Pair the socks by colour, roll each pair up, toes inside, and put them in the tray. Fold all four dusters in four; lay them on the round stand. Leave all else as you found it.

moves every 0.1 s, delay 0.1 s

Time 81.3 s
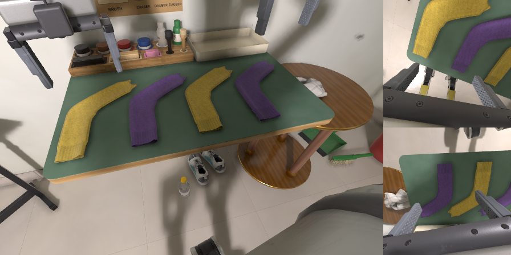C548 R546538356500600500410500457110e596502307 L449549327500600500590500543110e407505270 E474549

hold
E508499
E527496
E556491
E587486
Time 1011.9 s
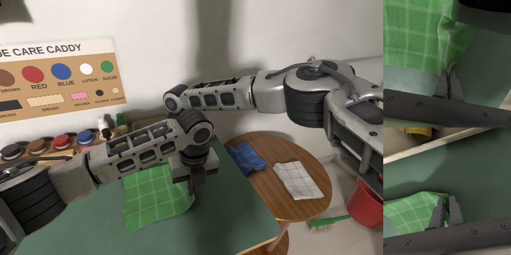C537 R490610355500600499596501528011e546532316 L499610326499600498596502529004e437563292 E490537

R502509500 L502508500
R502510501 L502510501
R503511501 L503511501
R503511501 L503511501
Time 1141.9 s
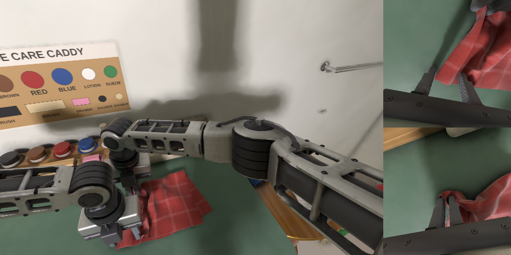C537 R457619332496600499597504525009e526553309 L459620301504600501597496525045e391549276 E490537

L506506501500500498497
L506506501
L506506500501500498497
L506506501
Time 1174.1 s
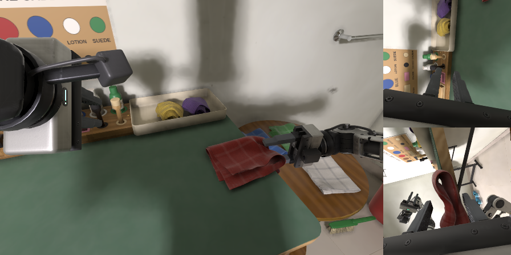C537 R546587339401514493514599501055e615546280 L459540317496564577503577436024e389508270 E490537

R500500500500500500493
hold
R500500500500500500493
hold
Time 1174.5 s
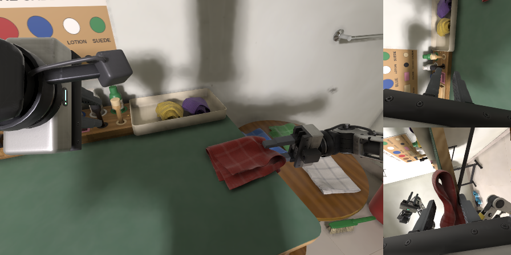C537 R546587339401514493514599501041e615546280 L459540317496564577503577436024e389508270 E490537

R500500500500500500493
hold
R500500500500500500493
hold
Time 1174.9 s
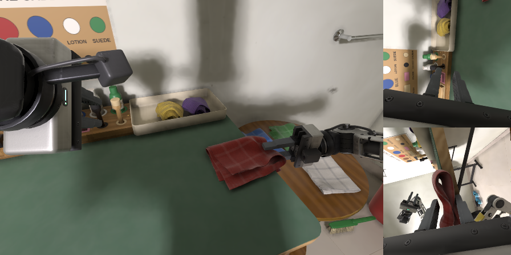C537 R546587339401514493514599501027e615546280 L459540317496564577503577436024e389508270 E490537

R500500500500500500493
hold
R500500500500500500493
hold
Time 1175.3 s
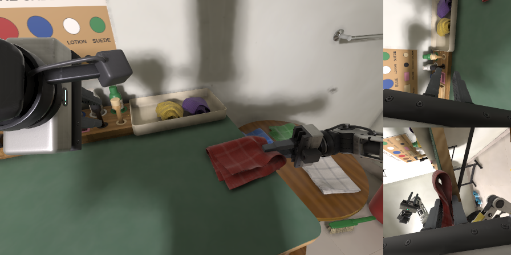C537 R546587339401514493514599501014e615546280 L459540317496564577503577436024e389508270 E490537

R500500500500500501495
hold
R500500500500500500497
hold
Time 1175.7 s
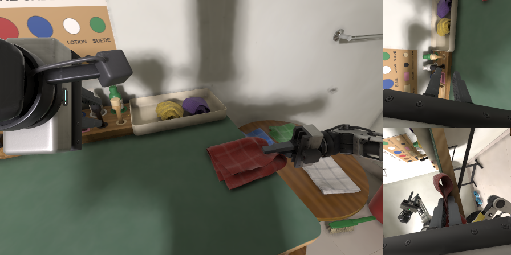C537 R546587339401513493513599501004e614546281 L459540317496564577503577436024e389508270 E490537

hold
hold
R500500500500500500497
hold
hold
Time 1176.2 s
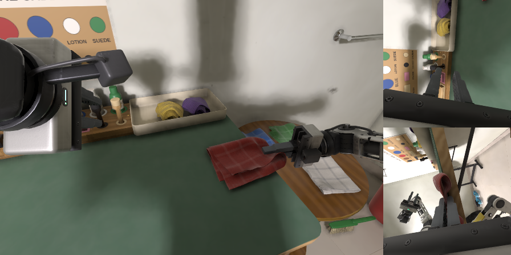C537 R546587339401514493514599501004e615546280 L459540317496564577503577436024e389508270 E490537

R500500500500500500504
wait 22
R500496500501501498500
R499492500501501495500
R499487499502500493500
R499484499503500491500
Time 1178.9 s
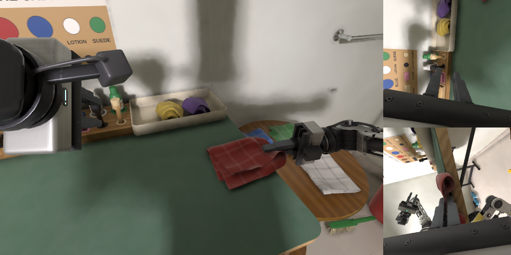C537 R545584339402519494518598502004e616544279 L459540317496564577503577436024e389508270 E490537

R499481500503501490500
R498479500503501489500
R497479499503502489500
R496479499503502489500
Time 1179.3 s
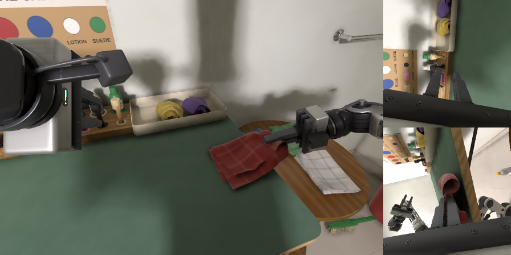C537 R545576339406534497534594506004e618539275 L459540317496564577503577436024e389508270 E490537

R496478499503502489500
R496478498503503489500
R497479498503503489500
R497479499503503489500
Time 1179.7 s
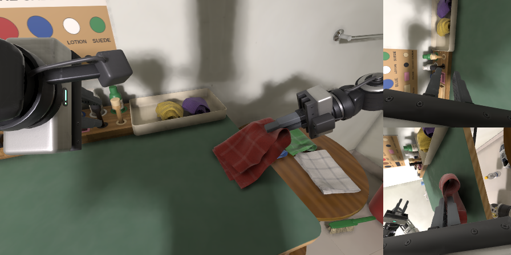C537 R543566338413549503549587508004e620535272 L459540317496564577503577436024e389508270 E490537

R498479500503503490500
R500479500502504490500
R503477501501506491500
R506476502501508492500
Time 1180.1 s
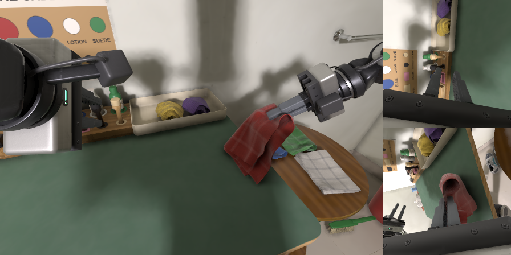C537 R543557338422562509562578508004e621532271 L459540317496564577503577436024e389508270 E490537

R509475502501508492500
R510476502501508492500
R510481503501508492500
R510486504500509493500
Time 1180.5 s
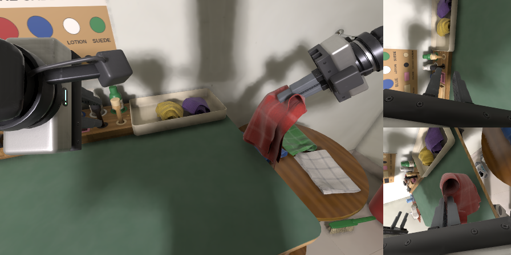C537 R547547339432570520572570501004e621529270 L459540317496564577503577436024e389508270 E490537

R509492505500510495500
R509498506500510496500
R509501507500511498500
R509502507500511499500
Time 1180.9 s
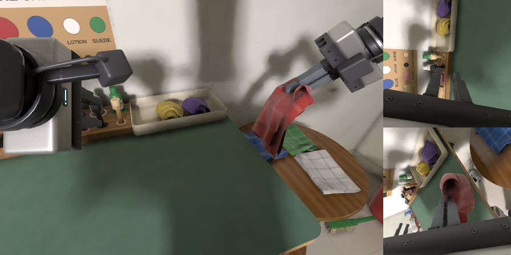C537 R551544342441575529576564490004e621528270 L459540317496564577503577436024e389508270 E490537

R510502507500512499500
R510502508500512499500
R510503508500512499500
R509503508499511499500
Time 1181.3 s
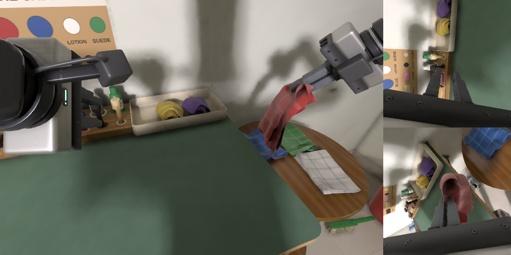C537 R555545345447575539574563477004e622529268 L459540317496564577503577436024e389508270 E490537

R506502505
R502501502500502500500
hold
hold
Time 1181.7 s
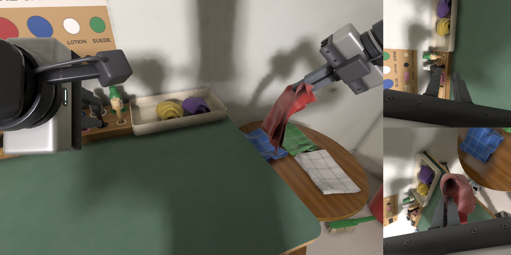C537 R557545347451576543572563470004e622529267 L459540317496564577503577436024e389508270 E490537

hold
hold
hold
R504502503500505500500
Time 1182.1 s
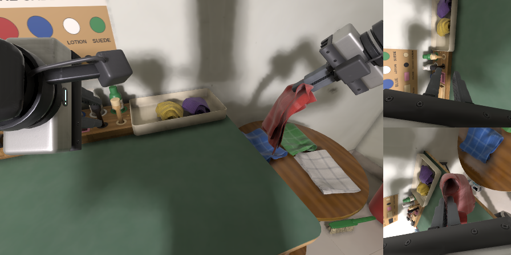C537 R557546347451576543572563470004e622529267 L459540317496564577503577436024e389508270 E490537

R508503507500510499500
R510504509499512499500
R510505510499512499500
R510505510500512499500
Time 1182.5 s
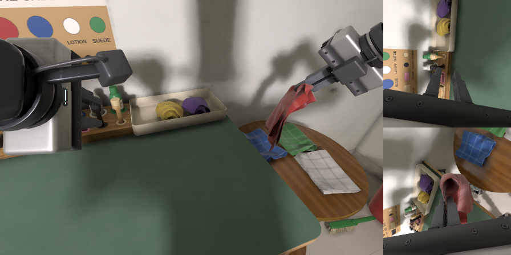C537 R560547350458577549568562460004e622529267 L459540317496564577503577436024e389508270 E490537

R509505509500512500500
R509506509500511500500
R508507509501511500500
R507510509501512500500
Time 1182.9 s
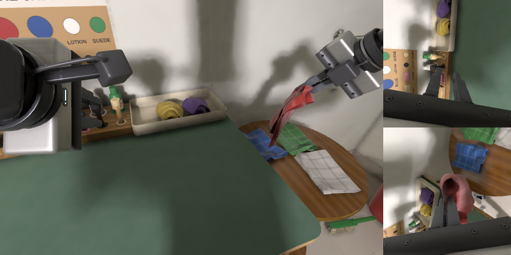C537 R565550354469576556559562448004e622529267 L459540317496564577503577436024e389508270 E490537

R507513510500512500500
R507517511500512500500e498498501
R506520512501512501500
R505521512501511501500
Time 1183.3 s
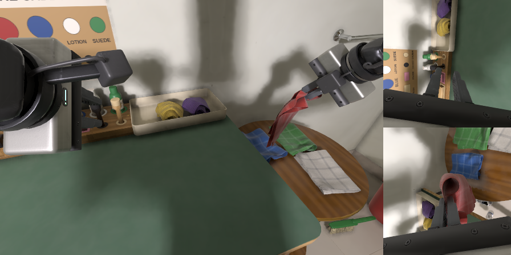C537 R567556358478576561550563440004e622529268 L459540317496564577503577436024e389508270 E490537

R505524513500511500500
R505525513501512500500
R504525512501511501500
R504525512501510501500
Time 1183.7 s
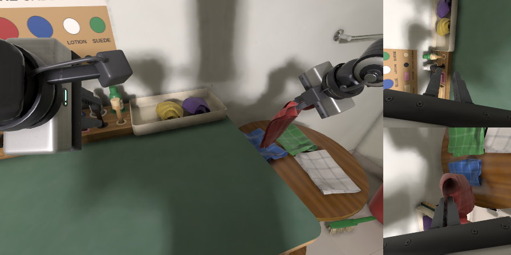C537 R570566364488575565538564433004e621530271 L459540317496564577503577436024e389508270 E490537

R504523511500509500500
R502518508500507500500
R502513506500505500500
R501507503500503500500
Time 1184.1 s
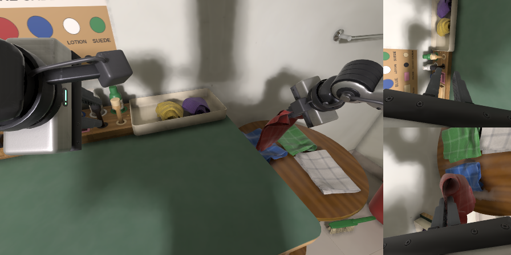C537 R571575368495575566530564429004e619532275 L459540317496564577503577436024e389508270 E490537

hold
hold
hold
hold
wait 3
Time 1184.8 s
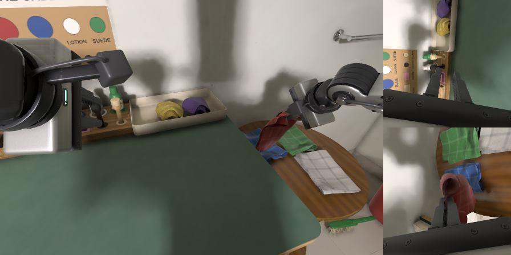C537 R571577369496575566529564429004e618532276 L459540317496564577503577436024e389508270 E490537

R501503498
R501506496
R502510494
R502512493
R503514492
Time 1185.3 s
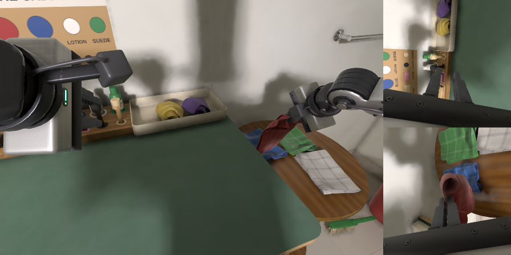C537 R572580367497575566529564429004e619533274 L459540317496564577503577436024e389508270 E490537

R503514491
R502515492
R503516492498500500500
R503516492
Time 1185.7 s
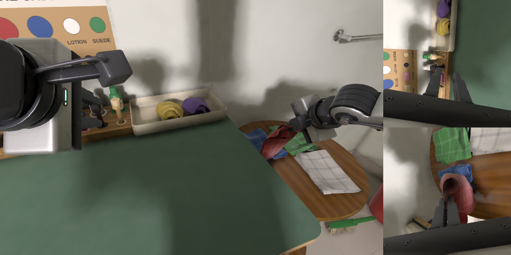C537 R573586363497575566529564429004e620534272 L459540317496564577503577436024e389508270 E490537

R503515491498500499500
R503513489497500498500
R504512487497500498500
R505511485497500499500
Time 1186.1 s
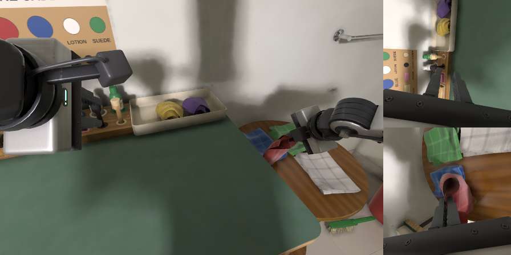C537 R574592359497577563530561427004e621535270 L459540317496564577503577436024e389508270 E490537

R505510485497500499500
R505510486497500499500
R504511486497500499500
R504510486
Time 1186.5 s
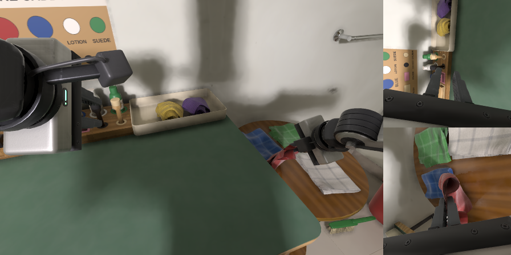C537 R576596353499580560531558424004e622535267 L459540317496564577503577436024e389508270 E490537

R505510486498501499500
R504511486498500499500
R505511486498500499500
R504511487498500499500
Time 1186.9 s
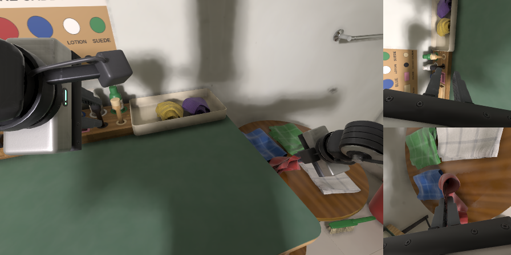C537 R578602346500582558532555423004e624535262 L459540317496564577503577436024e389508270 E490537

R504512488
R504513488498500500500
R503513488498500500500
R503514489
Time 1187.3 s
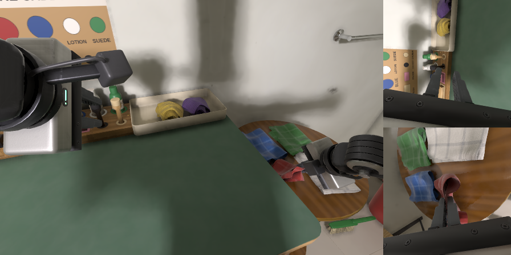C537 R580607341501583555532552421004e624535260 L459540317496564577503577436024e389508270 E490537

R504514490499500499500
R504515490498500499500
R503515491
R502516492
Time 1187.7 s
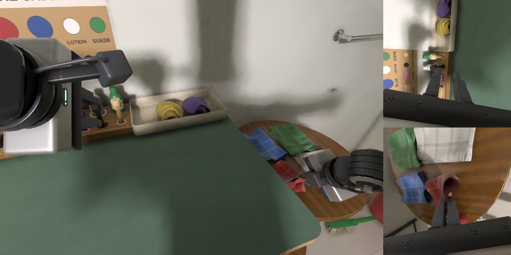C537 R581613336502584554532551420004e625536259 L459540317496564577503577436024e389508270 E490537

R502515493499500499500
R502515493
R502514494
R501512495
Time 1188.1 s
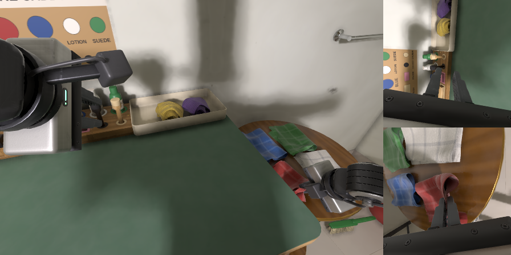C537 R582619334502585553533550420004e624536260 L459540317496564577503577436024e389508270 E490537

R501508497499500500500
R501505499
hold
hold
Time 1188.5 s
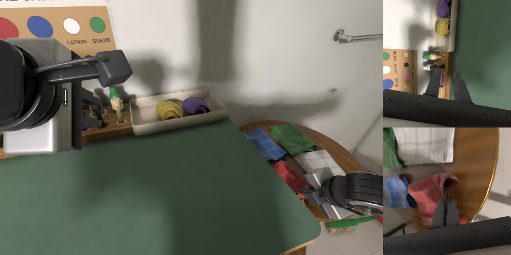C537 R583623332502585553533549419004e624537261 L459540317496564577503577436024e389508270 E490537

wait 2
R500499500500500500516
R500497500
R500497500
R500497500
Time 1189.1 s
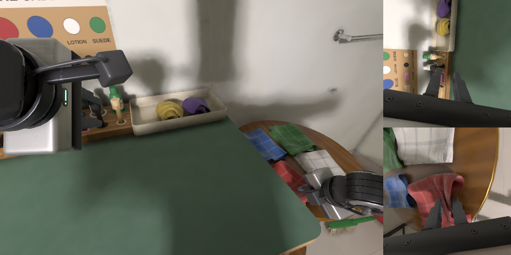C537 R583622332502585553533549419020e624537260 L459540317496564577503577436024e389508270 E490537

hold
hold
hold
hold
R500498498
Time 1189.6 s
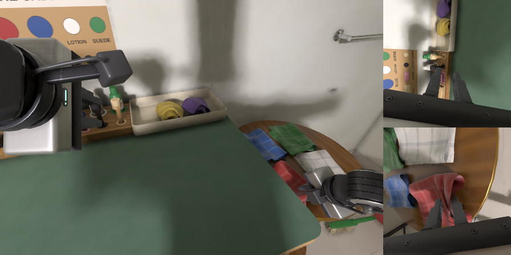C537 R583622332502585553533549419020e624536260 L459540317496564577503577436024e389508270 E490537

R500495496
R500491494
R501489492
R501488491
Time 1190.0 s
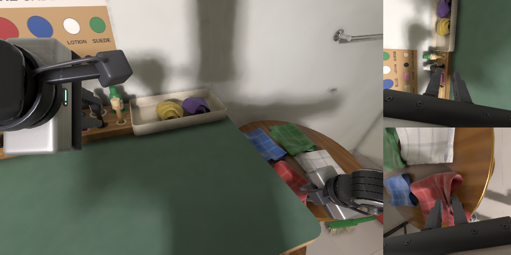C537 R583619330502585553533549419020e625536258 L459540317496564577503577436024e389508270 E490537

R500487491
R499486492
R500486493e502499486
R501486494e502499486
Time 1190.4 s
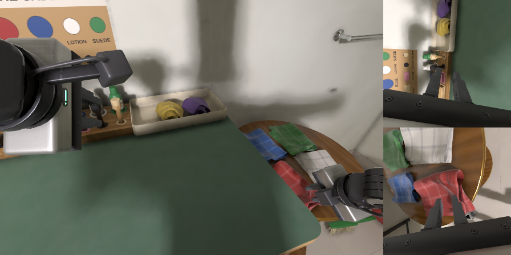C537 R583613326502585553533549419020e626533252 L459540317496564577503577436024e389508270 E490537

R501485496e501499487 Le500500501
R501484498
R501485498
R501485497
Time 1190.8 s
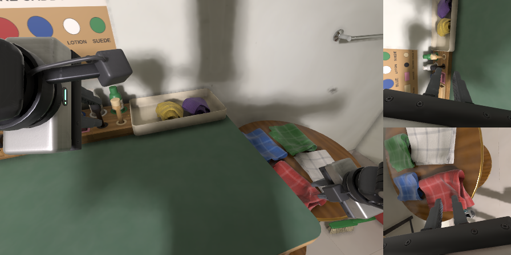C537 R583607325502585553533549419020e627533246 L459540317496564577503577436024e389508270 E490537

R501483498
R501484499
R500484499
R500484499
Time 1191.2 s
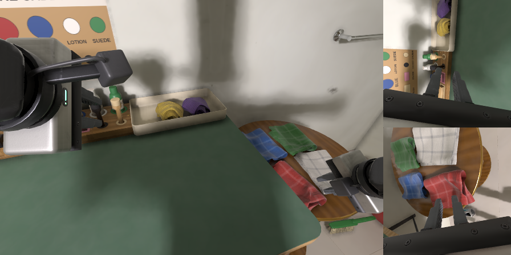C537 R583599324502585552533549419020e627532242 L459540317496564577503577436024e389508270 E490537

R501484499
R500484499
R500484500
R500484500
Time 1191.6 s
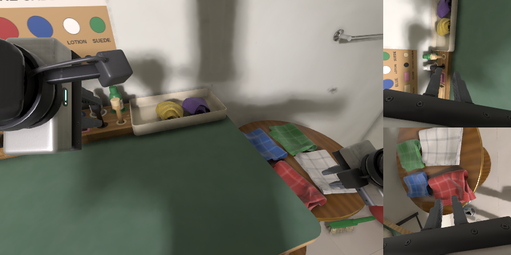C537 R583592323502585553533549419020e627532240 L459540317496564577503577436024e389508270 E490537

R501485500
R500485501
R500484502
R501484503
